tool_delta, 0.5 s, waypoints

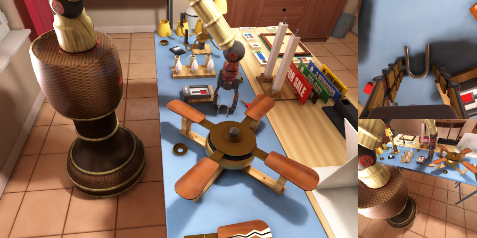R 222 750 850, 1 100 0, -97 1 26, 68. Base. Camera 1530, 1 70 71, 100 -2 0

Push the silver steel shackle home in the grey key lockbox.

R500501501500500500476 B500500500
